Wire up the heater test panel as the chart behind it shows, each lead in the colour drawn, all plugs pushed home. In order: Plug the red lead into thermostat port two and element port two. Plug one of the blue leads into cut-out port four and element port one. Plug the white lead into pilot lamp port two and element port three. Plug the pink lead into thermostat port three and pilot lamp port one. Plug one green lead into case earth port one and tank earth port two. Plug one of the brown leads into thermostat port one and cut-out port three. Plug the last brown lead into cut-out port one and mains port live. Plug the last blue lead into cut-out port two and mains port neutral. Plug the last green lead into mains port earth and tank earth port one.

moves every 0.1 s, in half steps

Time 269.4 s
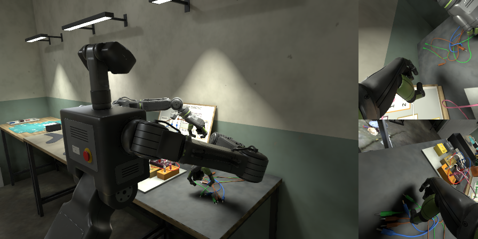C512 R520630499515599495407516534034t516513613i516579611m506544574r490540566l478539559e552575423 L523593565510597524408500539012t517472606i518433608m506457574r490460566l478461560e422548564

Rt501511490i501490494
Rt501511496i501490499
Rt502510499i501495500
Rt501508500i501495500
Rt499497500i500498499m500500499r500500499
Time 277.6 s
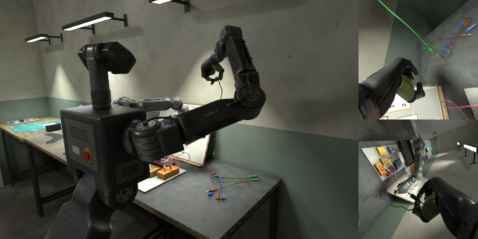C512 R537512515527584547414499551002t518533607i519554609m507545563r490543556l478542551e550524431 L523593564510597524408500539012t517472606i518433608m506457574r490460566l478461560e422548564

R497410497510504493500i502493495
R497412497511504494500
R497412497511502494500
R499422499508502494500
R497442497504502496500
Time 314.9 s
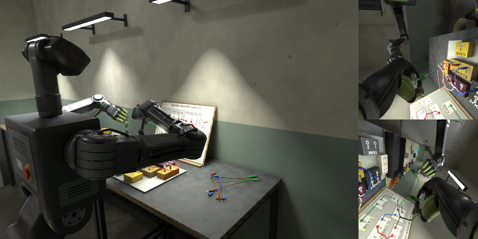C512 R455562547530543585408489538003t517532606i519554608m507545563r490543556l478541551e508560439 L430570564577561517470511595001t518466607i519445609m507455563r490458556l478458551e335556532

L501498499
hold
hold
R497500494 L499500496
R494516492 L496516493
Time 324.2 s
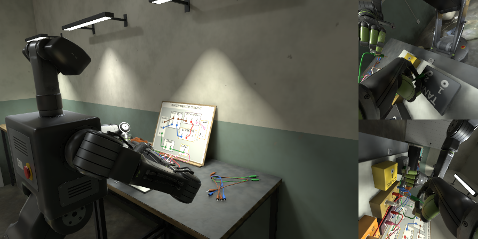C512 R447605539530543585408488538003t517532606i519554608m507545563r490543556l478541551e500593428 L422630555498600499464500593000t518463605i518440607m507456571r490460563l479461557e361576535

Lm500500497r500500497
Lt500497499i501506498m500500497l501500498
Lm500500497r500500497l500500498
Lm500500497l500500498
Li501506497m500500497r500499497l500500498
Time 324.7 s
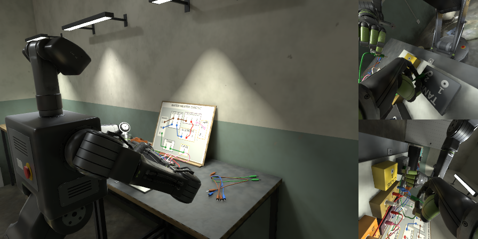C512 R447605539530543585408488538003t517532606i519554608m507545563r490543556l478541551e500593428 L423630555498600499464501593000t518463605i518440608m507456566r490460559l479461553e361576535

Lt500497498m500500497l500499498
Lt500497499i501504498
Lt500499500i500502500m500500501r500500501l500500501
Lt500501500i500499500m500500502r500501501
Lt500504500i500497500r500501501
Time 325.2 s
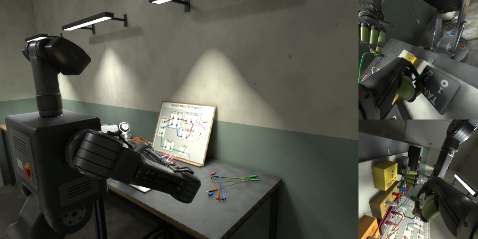C512 R447605539530543585408488538003t517532606i519554608m507545563r490543556l478541551e500593428 L422630556498600499464501593001t518463605i518439608m507456566r490460559l479460553e361576535

Lt500506501i500495500
Lt500508502i499495499m500500504r500500503l500500502
Lt500509503i499497500m500500506l500500504
Lt500508502r500500503
Lt500506501m500500504r500500502l501500504
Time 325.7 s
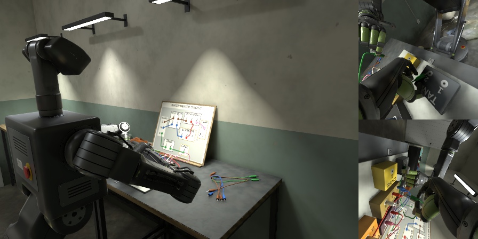C512 R447605539530543585408488538003t517532606i519554608m507545563r490543556l478541551e500593428 L422630556498600499464500593013t517473606i517434608m507456572r490460562l478461557e361576535

Lt500505501r500500502l500500502
Lt500503501r500500502l500500502
Lt500502501r500500502
hold
L499498499t500500501m500500501r500499501
L499496499t500498501i501505500r500499501
Lt500496500
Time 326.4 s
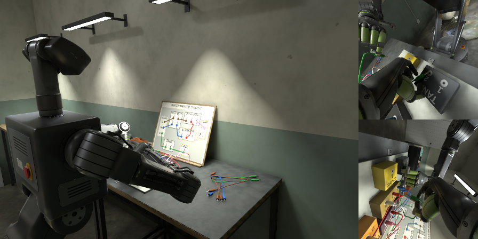C512 R447605539530543585408488538003t517532606i519554608m507545563r490543556l478541551e500593428 L422629556498600499464500593013t517474607i517435608m507456574r491460565l478461559e361576535

Ri501494496 Lt500496500i501505500
Lt500496500
Lt500497500i500500499
Lt500497500
Lt500497500
Lt500497500
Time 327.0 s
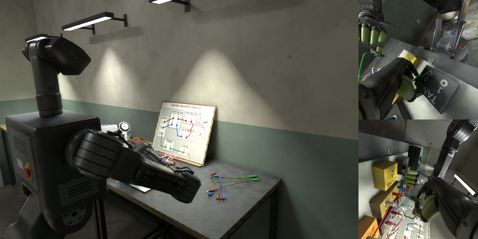C512 R447605539530543585408488538003t517531606i519554608m507545563r490543556l478541551e500593428 L422629556498600499464500593005t517467607i518438607m507456574r491460566l478461559e361576535

Lt500497500
Lt500497500
hold
Lt500498500
Lt500503499
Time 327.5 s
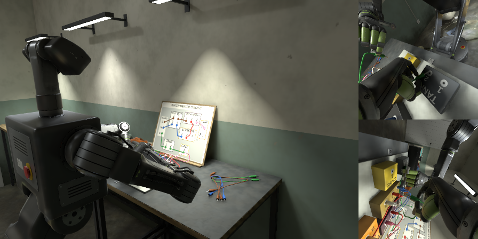C512 R447605539530543585408488538003t517531606i519554608m507545563r490543556l478541551e500593428 L422629556498600499464500593001t517464607i518438607m507456574r491460566l478461559e361576535

Lt500501498i500502499m500500499
Lt501498498i501505499m500500497r500500497l501500497
Lt501495498i501506498
Lt500498501i500503501m499500501r500500501l500500501
Lt500501500i499500500l500500502
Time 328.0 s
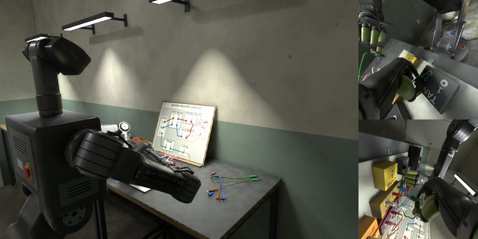C512 R447605539530543585408488538003t517531606i519554608m507545563r490543556l478541551e500593428 L422629556498600499464501593000t518464606i518441607m506456573r491460565l479461558e361576535

Lt500499499i500502499m500500499r499500500l500500501
L500498497t501496498i501504498m500500497r499500497l501500497
Li501504498
Lt500495498i501505498m500500497r500500497
Lm500500497r500500497l500500498
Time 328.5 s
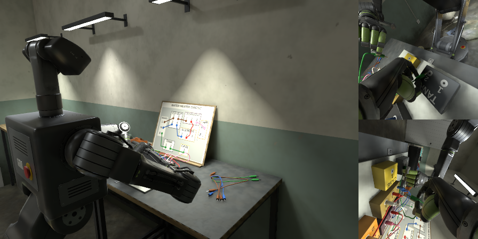C512 R447605539530543585408488538003t517531606i519554608m507545563r490543556l478541551e500593428 L422629556498600499464501593000t518463605i519441607m506456569r490460562l479461556e361576535

Lm500500497l500500498
Lm500500497r500499497l500500498
Lm500500497r500499497l501499498
hold
L500496497501500499500t501494498i501506497m500500497r500499498l500499498e499508501
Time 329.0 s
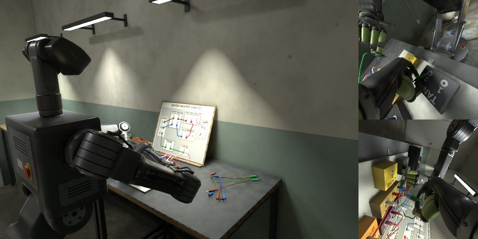C512 R447605539530543585408488538003t517531606i519554608m507545563r490543556l478541551e500593428 L422629556498600499464500593000t518463605i519441607m506456565r490459558l479460553e361576535

L500486497503500494500t501492497i501507496m500499498
L499472496504500490500i501508496
L499462496506500486500m500499499r500499499l500499499
L499462496505500483500
L499464496507500482500
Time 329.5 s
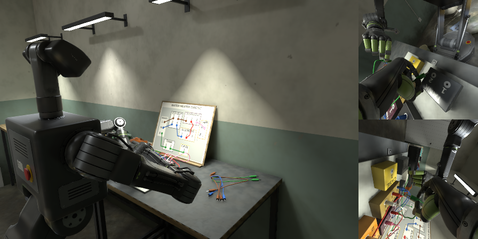C512 R447605539530543585408488538003t517531606i519554608m507545563r490543556l478541551e501593428 L422622556511599504464500593000t518463605i518441607m506455563r490458556l478458551e354575535

L500468497507500482500
L499478496505500480500
L499486496504502479500
L497492497504502479500
L496496496503502477500
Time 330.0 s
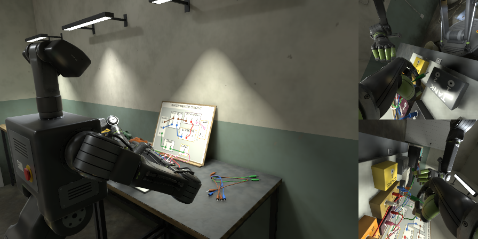C512 R447605539530543585408488538003t517531606i519554608m507545563r490543556l478541551e501593428 L423617556530595509466502594000t518463605i518441607m506455563r490458556l478458551e346574533

L496498496504500476500
L496498496505500477500
L497496494504502476500
L499496496503502477500
L497496497504500479500
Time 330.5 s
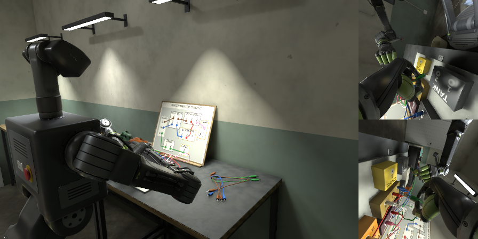C512 R447605539530543585408488538003t517531606i519554608m507545563r490543556l478541551e501593428 L423617555550586512468505594000t518463605i518441607m506455563r490458556l478458551e337574529

L497496497504500476500
L496498496503500477500
L497498494503500477500
L497496494504500476500e480496492
L496498496504500479500
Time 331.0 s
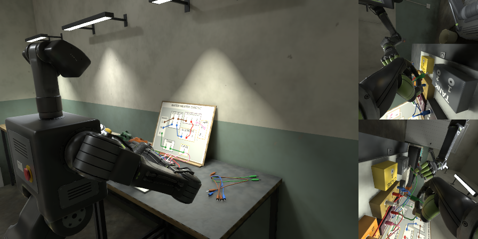C512 R447605539530543585408488538003t517531606i519554608m507545563r490543556l478541551e501594428 L422616555567573515469509595000t518463605i518441607m506455563r490458556l478458551e330574525

L496498496504500479500
L497498497503500477500
L499510496503500483500
L499518496501500490500
L500514497501500496500
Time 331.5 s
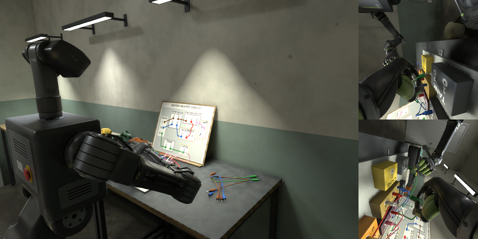C512 R447605539530543585408488538003t517531606i519554608m507545563r490543556l478541551e501594428 L422619555577561517471511595000t518463605i518441607m506455563r490458556l478458551e327575523

hold
hold
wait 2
L492500503
L485504507
L487502504
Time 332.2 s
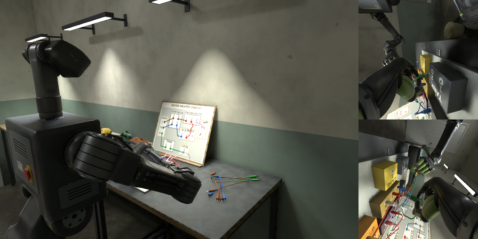C512 R447605539530543585408488538003t517531606i519554608m507545563r490543556l478541551e501594428 L421620556577561517471511595000t518463605i518441607m506455563r490458556l478458551e326576523

hold
hold
hold
L497500497
L494504500
L494506500
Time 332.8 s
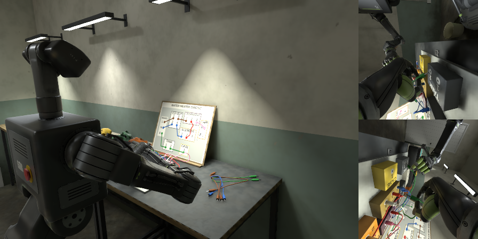C512 R447605539530543585408488538003t517531606i519554608m507545563r490543556l478541551e501594428 L420620556577561517471511595000t518463605i518441607m506455563r490458556l478458551e326576522

L499508499
L500508497
L501506496
L499504496
hold
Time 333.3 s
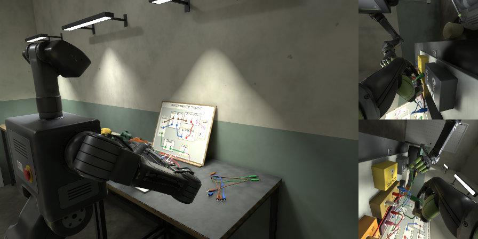C512 R447605539530543585408488538003t517531606i519554608m507545563r490543556l478541551e501594428 L419623556577561517471511595000t518463605i518441607m506455563r490458556l478458551e326577522

L496498496
L494496494
L493494493
L491494492
L489494492
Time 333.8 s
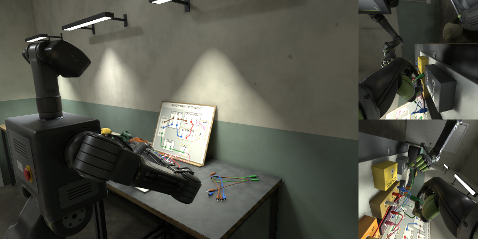C512 R447605539530543585408488538003t517531606i519554608m507545563r490543556l478541551e501594428 L417622555577561517471511595000t518463605i518441607m506455563r490458556l478458551e325575522

L489494492e490500493
L489494492e491504492
L487498490e491504492
Le494504494
L497500494
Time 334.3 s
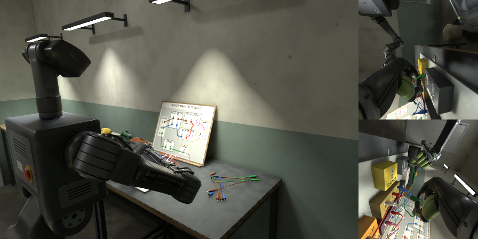C512 R447605539530543585408488538003t517531606i519554608m507545563r490543556l478541551e501594428 L414622554577561517471510595000t518463605i518441607m506455563r490458556l478458551e322575520

L500502497
L500504500e504516496
L500504497e504522493
Le503516494
hold
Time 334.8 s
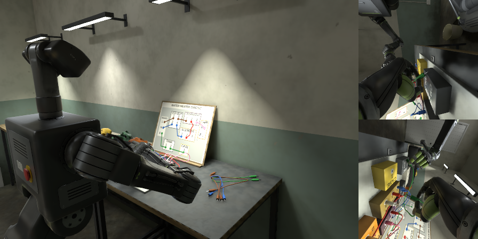C512 R447605539530543585408488538003t517531606i519554608m507545563r490543556l478541551e501593428 L414623554577561517471511595000t518463605i518441607m506455563r490458556l478458551e322578518

hold
hold
L500490497
L503482497
L508480497
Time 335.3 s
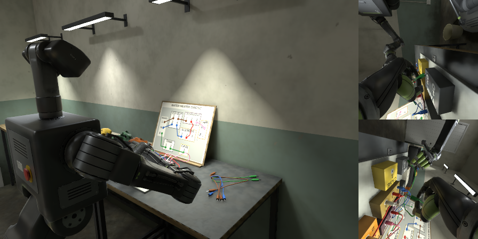C512 R447605539530543585408488538003t517531606i519554608m507545563r490543556l478541551e501593428 L415621554577561517471511595000t518463605i518441607m506455563r490458556l478458551e322578518

L514484500500500497500
L521490501
L527494501500500497500
L527496501
L523496500
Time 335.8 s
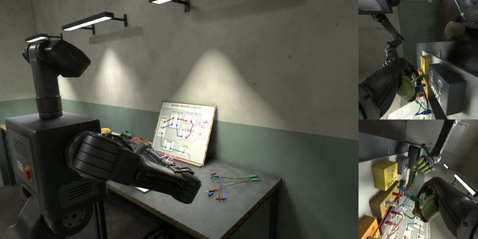C512 R447605539530543585408488538003t517531606i519554608m507545563r490543556l478541551e501593428 L420620555578560516471511595000t518463605i518441607m506455563r490458556l478458551e326581520

L514496500
hold
hold
hold
hold
L496498499501500496500
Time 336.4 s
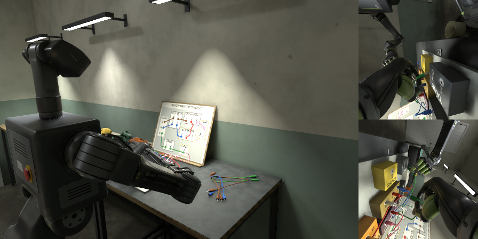C512 R447605539530543585408488538003t517531606i519554608m507545563r490543556l478541551e501593428 L422619555579560517471511595000t518463605i518441607m506455563r490458556l478458551e328582520

L492500500501498493500
L489500500503498491500
L490500502503500491500
L492500500501500493500e497512492
L493498499503498494500e497516489
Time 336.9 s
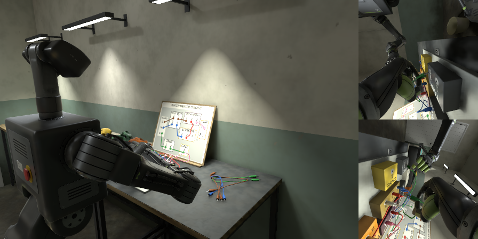C512 R447605539530543585408488538003t517531606i519554608m507545563r490543556l478541551e501594428 L420620556582554518471512595000t518463605i518441607m506455563r490458556l478458551e326583518

L496498499
L499498499501500499500
hold
hold
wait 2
L501498496
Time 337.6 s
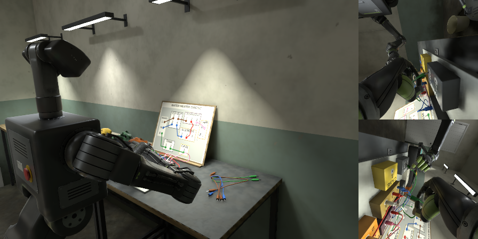C512 R447605539530543585408488538003t517531606i519554608m507545563r490543556l478541551e501593428 L419620556583552519471511595000t518462605i518441607m506455563r490458556l478458551e325585517

L501500496
L501504496
L500506497
L499504496
L499502496t500493497i502509495r499499499
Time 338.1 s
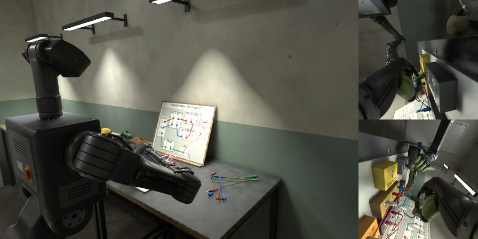C512 R447605539530543585408488538003t517531606i519554608m507545563r490543556l478541551e501593428 L419621556583552519471511595000t518462605i518441607m506455563r490458556l478458551e326585517

L497498494
L494496494e497506494
L490496493e494508492
L487496490e491506489
L483496489e489504489
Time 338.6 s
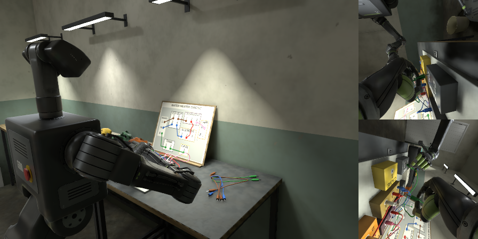C512 R447605539530543585408488538003t517531606i519554608m507545563r490543556l478541551e501593428 L417621555583552519471511595000t516463606i519442607m506455563r489457556l478458551e324586515

L483498489e490506487
L487500490e496510490
L496502493e501512493
L499506496
L499506499
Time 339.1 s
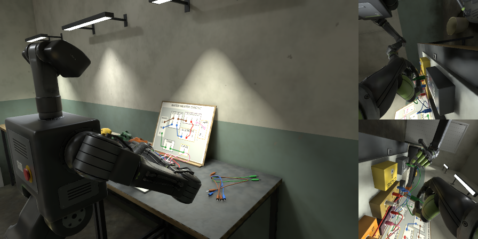C512 R447605539530543585408488538003t517531606i519554608m507545563r490543556l478541551e501594428 L415621554583552519471511595000t516463606i519442607m506455563r489457556l478458551e323588513

L500506497
L500506494
hold
hold
hold
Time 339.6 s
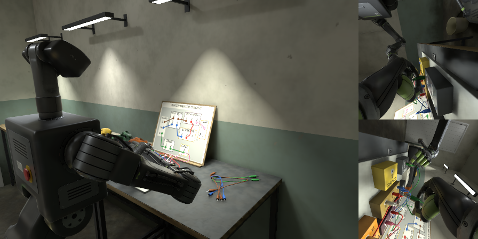C512 R447605539530543585408488538003t517531606i519554608m507545563r490543556l478541551e501593428 L415622554583552519471511595000t516463606i519442607m506455563r489457556l478458551e323588513

L499502499t504485492i503514491m500500501r500500501
L496502499t506477484i505521484l501500501
L496502499t506475482i506523482
L496506499t506474481i506524481
L497510497m500500499r500500499l500500499
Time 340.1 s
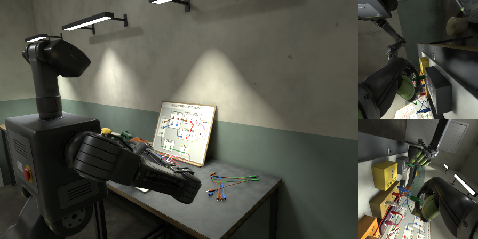C512 R447605539530543585408488538003t517531606i519554608m507545563r490543556l478541551e501593428 L414622554583552519471511595000t516462606i518441608m506455564r490457557l479458552e323589513

L497516497
L497520497i506525480
L497522497
L497524497
L497524497
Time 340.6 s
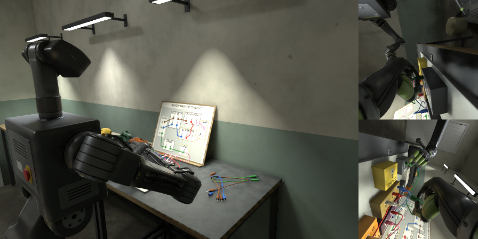C512 R447605538530543585408488538003t517531606i519554608m507545563r490543556l478541551e501593428 L414625554583552519471512595000t514461605i518441608m506455563r490457556l478458551e324590512

hold
L496518499
hold
L497516497
hold
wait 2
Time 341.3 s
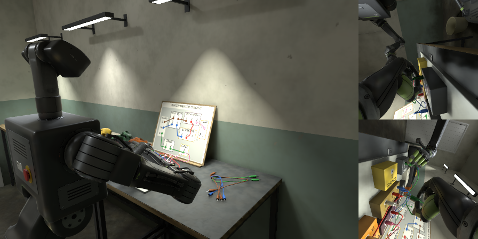C512 R447605538530543585408488538003t517531606i519554608m507545563r490543556l478541551e501593428 L414625554583552519471512595000t514461605i518440608m506455563r490457556l478458551e324590512

R494496503496496501500 L499516496t507477483i506524482
R487494510490490504500 Lt507481487i505521486
R478492517483482506500 L500508497t506485490i504517489
R471494521477478509500 L500502497t505489494i503513493
R469508514480480509500t500502499 L500500497t502496498i501505498
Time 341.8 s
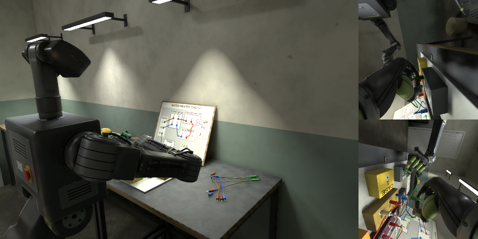C512 R441605543516556581404489527003t517531606i519554608m507545563r490543556l478541551e503580436 L414624554583552519471512595000t515461605i520441608m506455563r490457556l478458551e324590512

R470530502483484506500t500503498i501493496 Lt499501500i499499500
R476544490490490504500t500502499i501494497m500500499 Lt499503500i498497500
R481548485 Lt500505501i499495500
R486544483 L500498497t502511502i499493499m500501505r500500503l500502504
R489532486m500500501 L499494496t503508502i499495500m500501506r500501504l500501503
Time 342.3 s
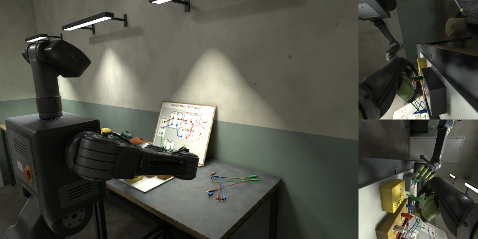C512 R435616541510561579403488522003t517532607i519554608m507545563r490543556l478541551e501579439 L414625554583553519471512595006t514467606i518435608m506455564r490457557l478459552e324590512

R494516492 L489484494t502505500i499498499m500500506r500502507l501502506
L477472492t502501499i500501500m500500506r500501504
L474452486500504497500m500500505r500499503l500500503e477482492
L479436479500508497500t501500500m500501504r500500502l500500502e480484492
L490420468501512496500m500500502r500500502e483480497
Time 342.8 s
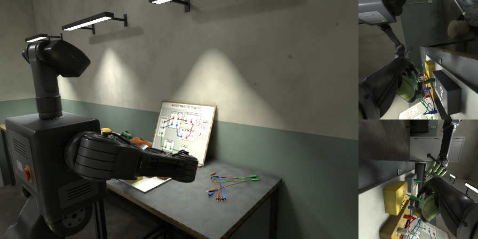C512 R434618540510561579403488522003t517532607i519554608m507545564r490543556l478541551e501581438 L409613550584551516475512596011t517472606i517434608m506457573r490459564l478461558e319586510

L504412456501518496500e493494499
L511426435500520494500r500501501l501500501e497506494
L515450416501520493500r500501501e491508486
L516474404501520493500e489510480
L517490397500520494500r500500501e491516477
